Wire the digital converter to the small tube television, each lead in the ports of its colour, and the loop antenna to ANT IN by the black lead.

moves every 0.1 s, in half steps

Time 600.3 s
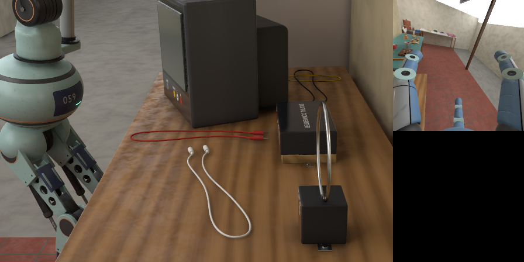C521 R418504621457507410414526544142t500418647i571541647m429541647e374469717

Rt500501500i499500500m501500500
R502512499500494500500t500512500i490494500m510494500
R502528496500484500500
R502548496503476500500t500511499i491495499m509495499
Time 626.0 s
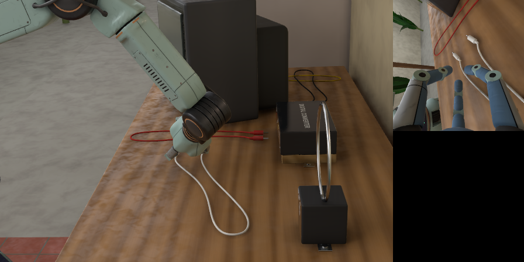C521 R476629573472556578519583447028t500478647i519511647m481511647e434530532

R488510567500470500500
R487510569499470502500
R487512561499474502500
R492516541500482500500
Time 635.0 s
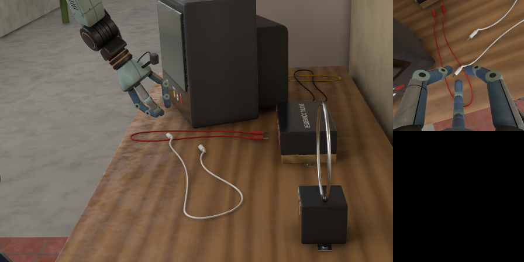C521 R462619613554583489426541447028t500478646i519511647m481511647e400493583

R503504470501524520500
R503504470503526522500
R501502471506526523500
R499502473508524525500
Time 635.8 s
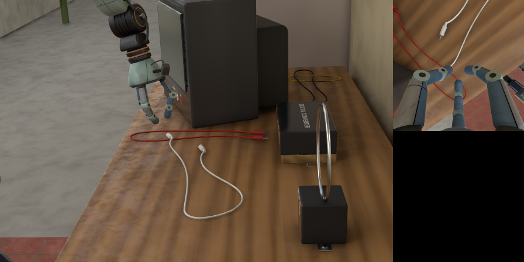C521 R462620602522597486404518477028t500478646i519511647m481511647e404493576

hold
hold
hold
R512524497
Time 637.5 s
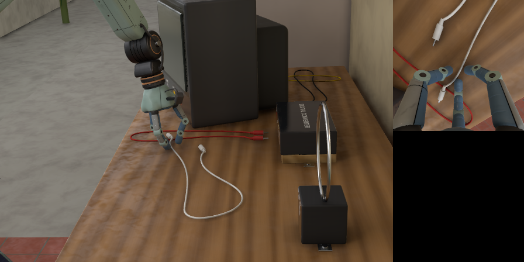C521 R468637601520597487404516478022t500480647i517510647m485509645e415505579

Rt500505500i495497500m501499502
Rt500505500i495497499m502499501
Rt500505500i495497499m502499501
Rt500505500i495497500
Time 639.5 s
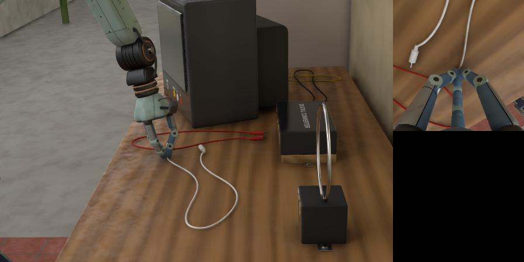C521 R465637583520597487404517478000t500493649i504502648m493501647e415501570

Rt500487498i512507499m490509499
R499506496t500475498i525515499m477516500
Rt500475498i526516500m476516501
Rt500480499i524514500m475516502
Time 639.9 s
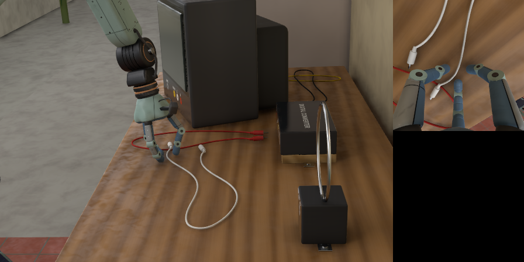C521 R465638583520597487404517478038t500470647i526515647m482509643e415501570

Rt500491499i511506499m477515502
Rt500497500i503502500m478514503
R498502500i499499500m479514503
R498490500m479513504
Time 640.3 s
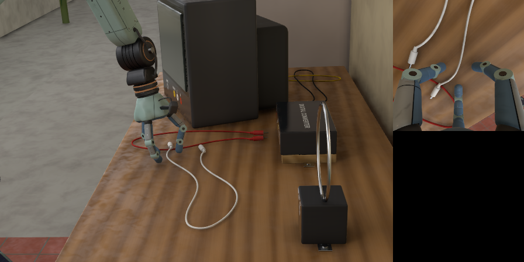C521 R465637583520597487404516478055t500464646i532518646m471517643e415501569

R498472500m480512504
R500452502m485509504
R500442500m503498502
R498460500m512493500
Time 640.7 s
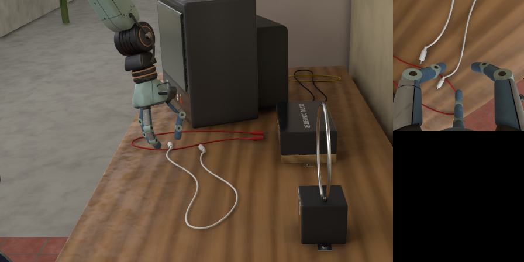C521 R465627583520597487404517478066t500464646i532518646m457525648e410495567

R500486500m514492499
Rm509494499
hold
R498500500498500500500t500506500i495497500m504497500
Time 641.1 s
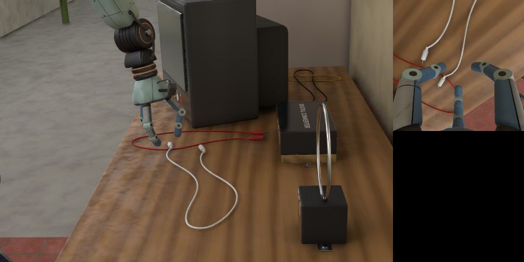C521 R465626583520597486404516478057t500464646i531518646m468518647e409494567

R494500500491494498500t500512500i490494500m510494500
R492502500483486498500t500512500i490494500m511494500
R494500501478478495500t500505500i491495500m510494500
R501496506477474491500t500504500i496498500m505497500
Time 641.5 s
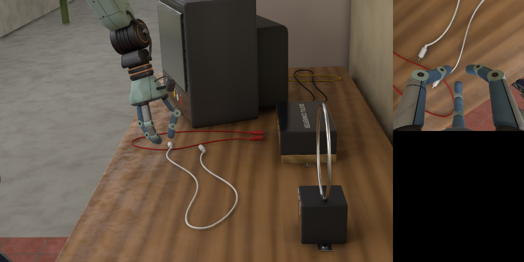C521 R464626583525594477408515465033t500476646i521512646m479512647e408495570

R508492508481470488500i498499499m502499499
R513492511484468487500t500507498i494497497m506497497
R514492515493466489500t500502499i497498499m504498499
R514494515500464494500t500505498i492496497m509495497
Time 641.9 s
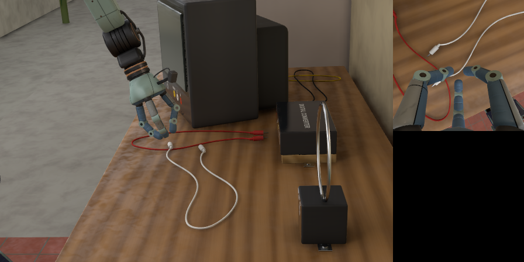C521 R467624586538590477421519442023t500480645i517509645m483510645e407494573

R511498512508464498500t500500501i500500501m500500501
R506502507513466503500t500497502i503502502m497502502
R503502503518468506500t500496502
R500500500522470507500
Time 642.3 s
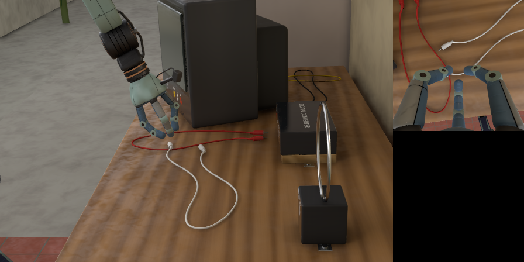C521 R468625588539592496437524426026t500478647i518510646m482510647e406492568

R500500498524472506500t500499500m498501500
R499500496526472506500
R501498496528472503500
R502498493527472499500
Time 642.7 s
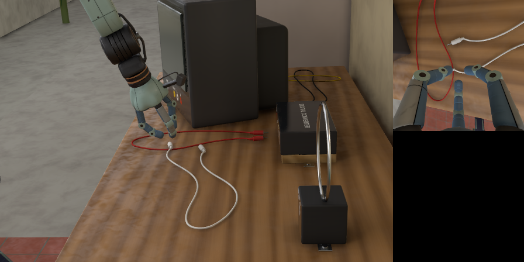C521 R468624588535591522452537420028t500478647i519511646m481511646e407491560

R502500493526474497500
R502502491526474496500
R502502491525472494500
R505504495525470492500
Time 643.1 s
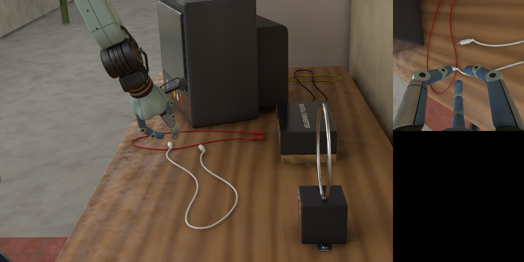C521 R469624587531584545471553421028t500478647i519511646m481511646e410493552

R506504499523470492500
R506504500521470495500
R507504502520468497500
R507504504518466499500
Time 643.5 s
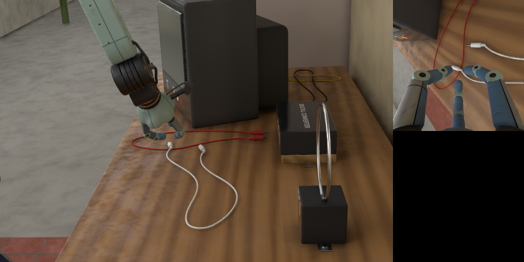C521 R470625588521574564491566426028t500478647i519511646m481511646e417499547

R507502502515466502500
R506502500511466503500
R505504497504464507500
R506504492499466511500
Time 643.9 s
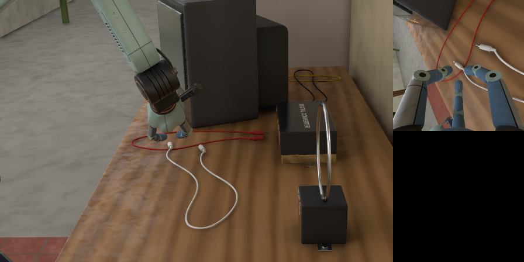C521 R470625587500571571507570429028t500478647i519511646m481511646e423506544

R507504488494472510500
R507502486492480508500
R504502491495488505500
hold
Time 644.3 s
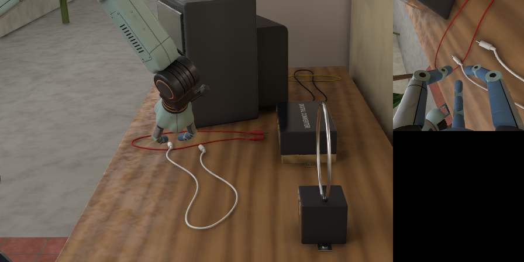C521 R471626585487573567513568428028t500478647i519511646m481511646e426511544

hold
hold
R496510524
R491520546500502498500
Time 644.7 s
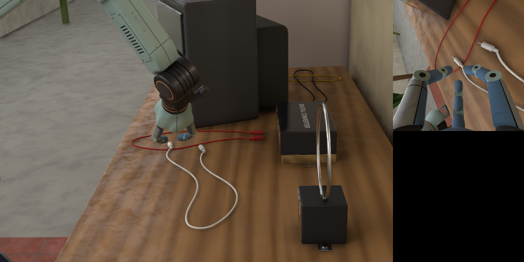C521 R470627588488573567513568428028t500478647i519511646m481511646e426511545

R488528559
R490528556
R491526539500502500500
R495524520
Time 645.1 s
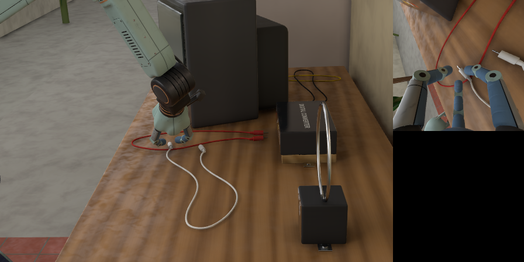C521 R468633598489573567512568428028t500478647i519511646m481511646e428514551

R500524506
R500522502
R500514500
hold
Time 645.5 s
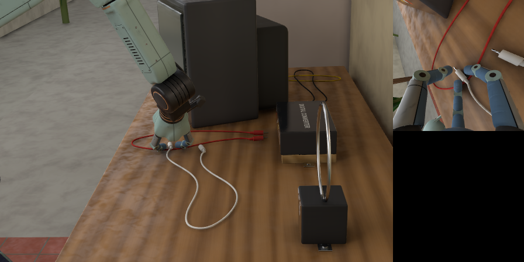C521 R468636599489573567512568428027t500478647i519509646m481509646e429517551

hold
Rm500502501
Ri500502501
R500506500i501503501m500503502
Rt500506500i495499501m504500501
Ri496500500m504500500
Rt500505498i493499498m506499498
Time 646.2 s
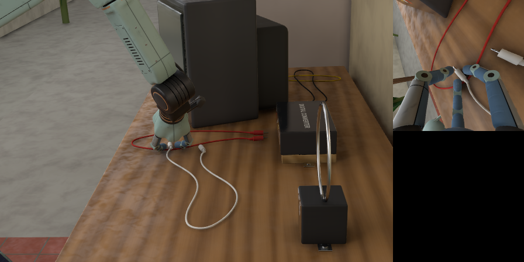C521 R468637598489573567512568428021t500482647i517507647m482507646e429517551

Rt500508496i489496495m511496495
R500504502t500508496i488495495m513496495
Ri491496496m510497496
hold
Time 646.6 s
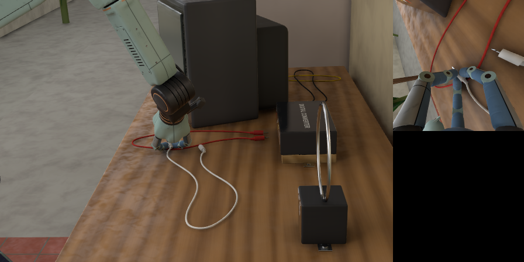C521 R468637599489573567512568428007t500490643i511504644m488504644e430517551

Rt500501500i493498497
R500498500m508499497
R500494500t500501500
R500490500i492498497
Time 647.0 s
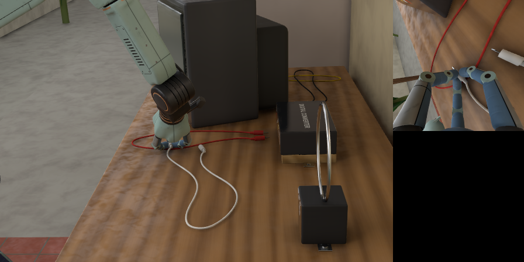C521 R468637599489573567512568428006t500491643i511504644m488504644e429517551

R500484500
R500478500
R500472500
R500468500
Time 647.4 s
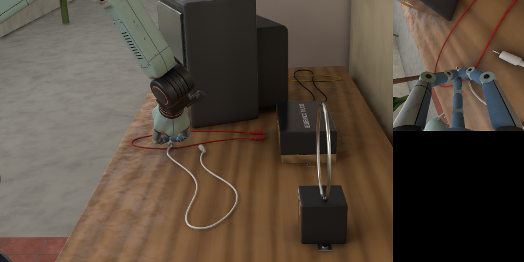C521 R468632599489573567512568428001t500492643i507503643m492504643e427513551

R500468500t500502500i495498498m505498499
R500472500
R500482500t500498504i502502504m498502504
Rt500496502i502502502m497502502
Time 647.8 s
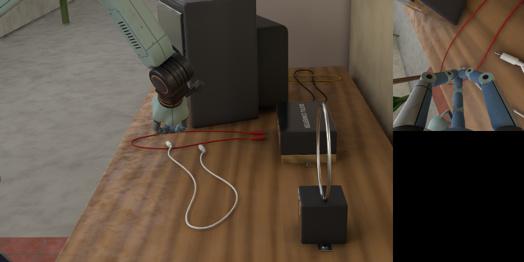C521 R468627598489573567512568428001t500491644i507504644m493504644e425509551

Rt500501500i496498499m503499499
Rt500501500i499499500m501500500
Rt500504499i495497498m505498498
Rt500506497i492496495m508496496
R498500500500502500500t500497501i502501501m497502501
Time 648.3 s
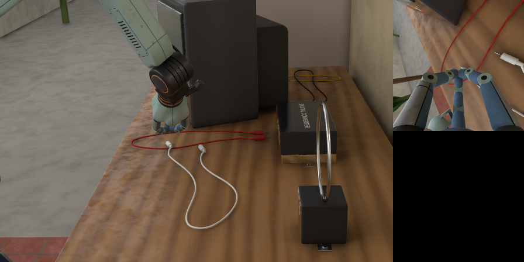C521 R468627599489573567512568428000t500492645i506503645m493504645e425509551

R494496501500512498500t500494502i505503502m494503502
R488492503499524494500t500490502i510506502m490506502
R482490502499532494500t500489501i511507501m490506501
R478490502499536496500t500492500
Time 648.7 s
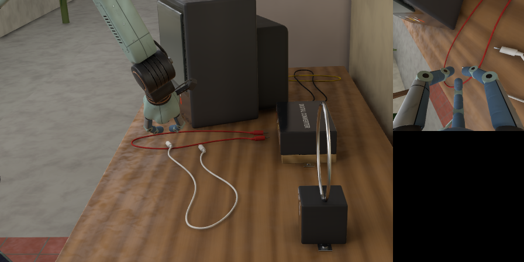C521 R466625599504574567501567426022t500481647i516509647m484509647e421504551

R474490503500538500500i505503500
R472492505502540501500
R472494505500540502500
R474494504500538502500
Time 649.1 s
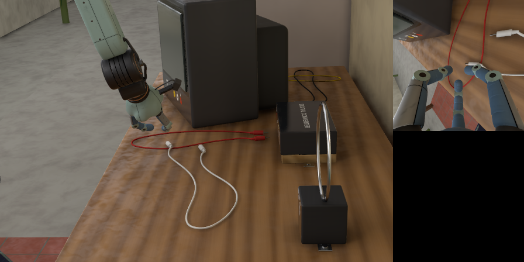C521 R461623600521574564481568429028t500478647i519511647m481511647e415497553

R478492503501538504500
R482492502501538506500
R482492502498538507500
R482490502496538507500
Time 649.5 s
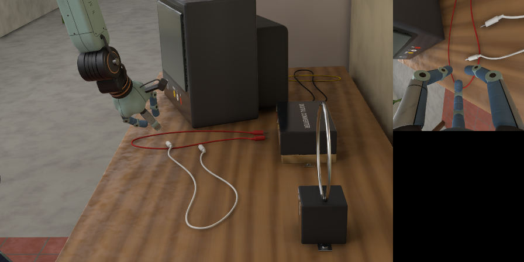C521 R457621600537575555457566438028t500478647i519511647m481511647e409492556

R482486502491536513500
R484486504488532518500
R487490505486530520500
R489496507483528523500
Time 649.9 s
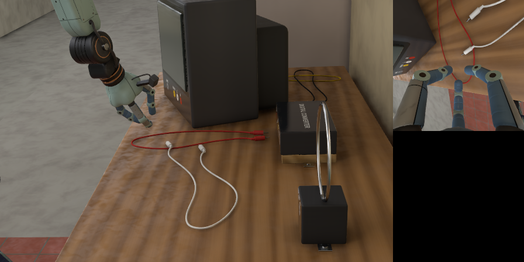C521 R453619600538584539435554446028t500478647i519511647m481511647e401486560

R493500506481526523500
R495502503481526521500
R495504503480528519500
R495504503480530518500
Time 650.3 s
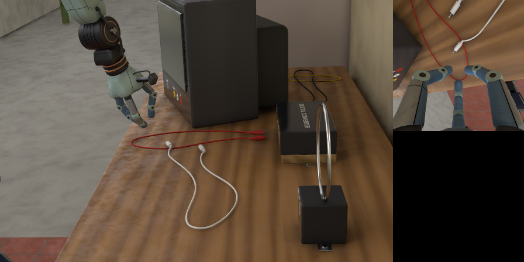C521 R452620601529594519418535455028t500478647i519511647m481511647e398485564

R497502503479530514500
R497500503478530512500
R493500504478530510500
R491500504477528508500
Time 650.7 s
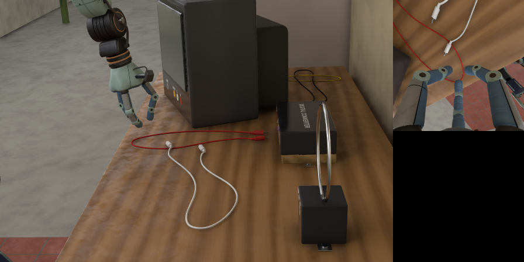C521 R451620601524597500408523468028t500478647i519511647m481511647e399487570

R491498504481524505500
R492496502486520503500
R496498501492512502500
hold
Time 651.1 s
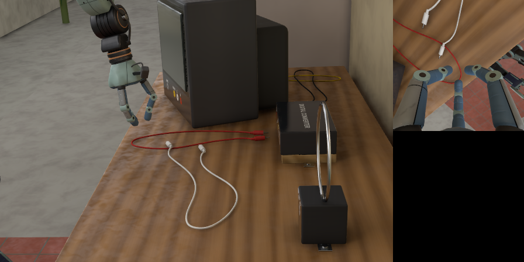C521 R449620601520597486404517480028t500478647i519511647m481511647e399489574

hold
R502504500
R512522497500496500500
R523542494500492500500
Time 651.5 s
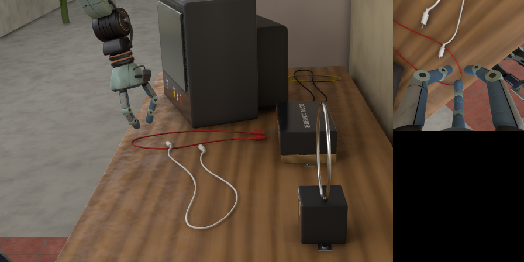C521 R450622601520597486404517479028t500478647i519511647m481511647e400490575

R529552493500490500500
R527554491500492500500
R519544493502494500500
R510534498
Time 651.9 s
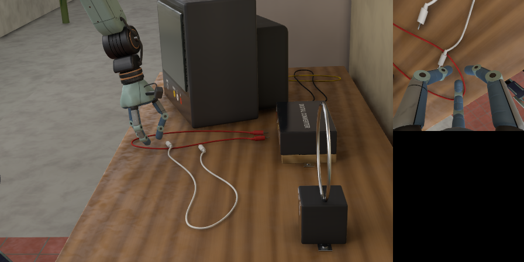C521 R456633599521597488405517473028t500478647i519511647m481511647e408497577

R504526499
R500524500
R500514500
hold
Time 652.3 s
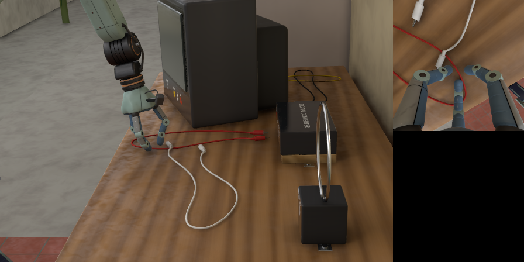C521 R456637599521597489405517473026t500478647i519511647m483509645e410500578

Rm497502502
hold
Rt500506500i495497500m501500502
hold
Rt500506500i495497500m502499502
Rt500506500i495497500m502499502
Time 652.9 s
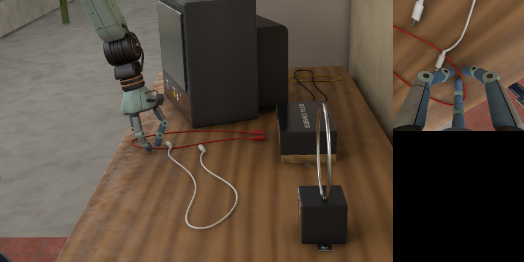C521 R456637599521597489405517473017t500484647i515509647m486508645e411500578

Rt500505500i495497500m502499501
Rt500506500i495497500m503499501
Rt500506500i495497500m503499501
Rt500506499i495497499m502499501
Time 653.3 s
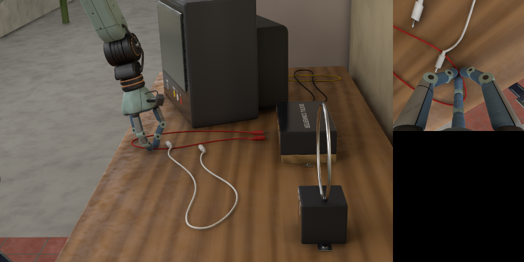C521 R456637599521597489405517473005t500491647i509506647m490506646e411500578

Rt500506500i495497500m503499501
Rt500505500i495497500m503498501
R500502500t500506500i495497500m503498501
R500506500t500507499i493496499m504497500
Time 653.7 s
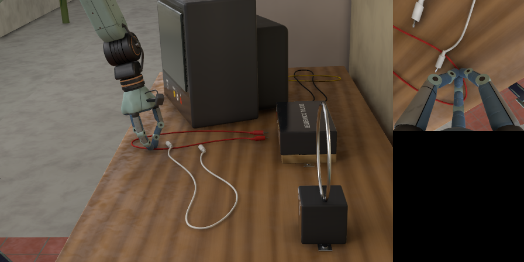C521 R456637599521597488405517473000t500494649i507504649m492504647e410500578

R501510496i493496498m505497499
R497510478m506496499
R494510458t500506497m507496499
R491510438t500509495i494496496m505498497
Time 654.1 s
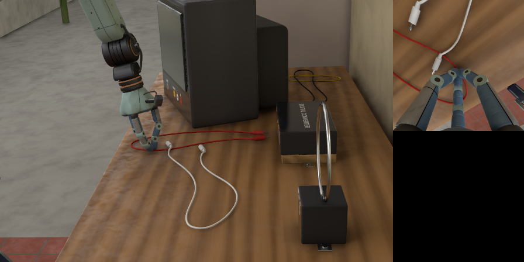C521 R455637596521597489405518473000t500493650i505503649m494501648e410499576

R489510433t500514493i488493493m511496494
R488510437t500519490i482490488m516494489
R489508449t500520489i481489487m519492488
R494506467
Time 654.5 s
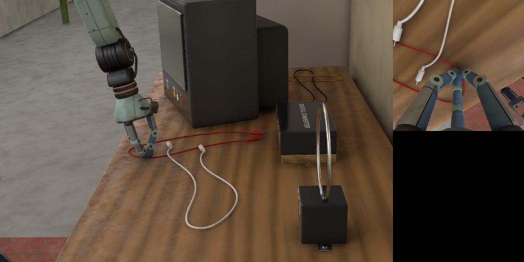C521 R453637584521597489406518473000t500493650i504502648m493501647e411497570

R498504484t500519489m518493488
Rt500508494i492495493m508498494
Rt500487498i512506499m490509499
Rt500475498i526514499m478516500
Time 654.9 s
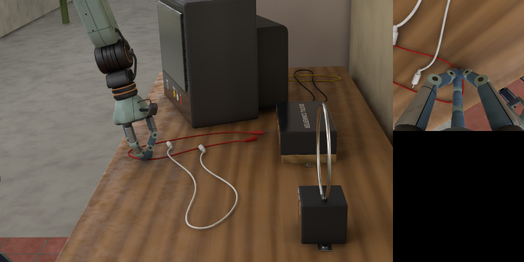C521 R453637582521597489405517473000t500492649i504503647m493501647e411497569

Rt500476498i528515500m475517501
Rt500480499i520511500m474517501
Rt500491499m476515501
Ri503502500m478515502
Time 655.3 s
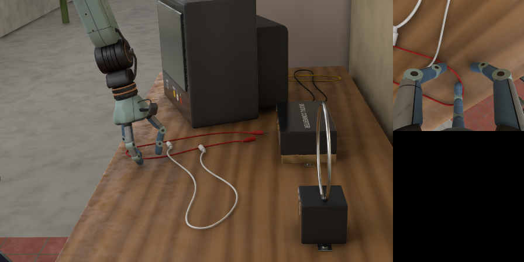C521 R453637582521597489405517473050t500465647i531517647m476514643e411496569

R498500500m480513503
R498488500m481512504
R499470502m483511504
R500452502
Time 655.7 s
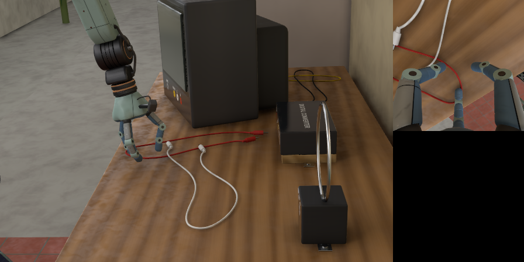C521 R453634582521597489405517473065t500464646i531518647m458525646e408494568

R500442500m505497501
R500460500m512492500
R500486500m513492500
Rm509494500
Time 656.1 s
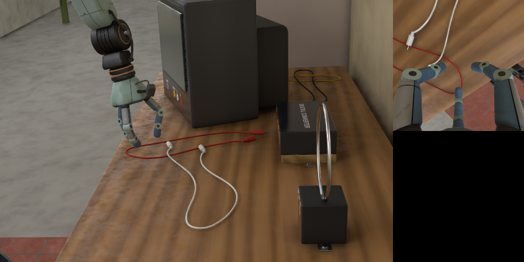C521 R453626582521597488405517473060t500464646i531518647m464521647e403489566

R500500500
R500500500500498500500t500505500i495497500m504497500
R502500500506490499500t500511500i489494500m511494500
R506502500514482497500t500511500m511494500
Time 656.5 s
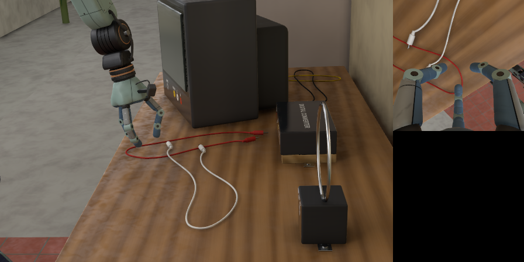C521 R453626582521597489406517471052t500466646i529517647m470517647e403489565

R506500500519476493500t500505500i496498499m505497499
R506498500522472490500t500504499i494497498m506497498
R506496500524470488500t500504500i497498500m503498500
R509492502523470486500t500503499i495497499m505497499
